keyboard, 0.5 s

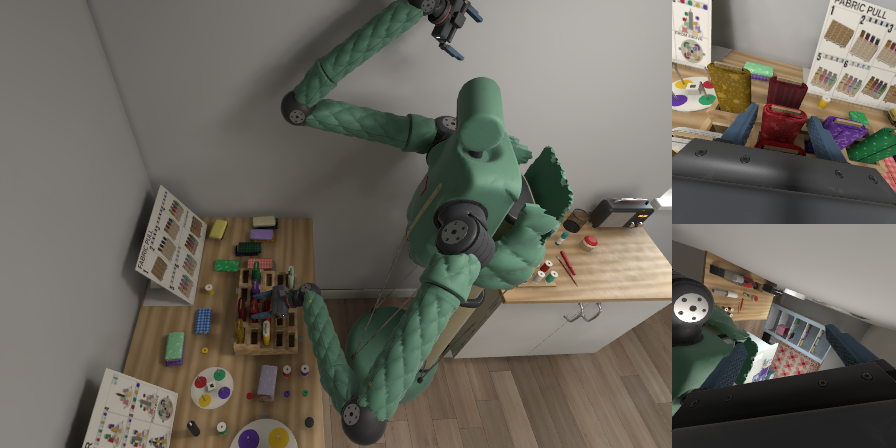R 460 497 1208, 84 52 17, 34 -74 58, 110. L -158 1320 703, -92 38 -7, -8 0 100, 70. Base. Camera 1462, 8 76 65, 99 -10 0

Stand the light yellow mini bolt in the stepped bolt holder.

R> d2 s1 L> a6 r62 w27 i1 q1
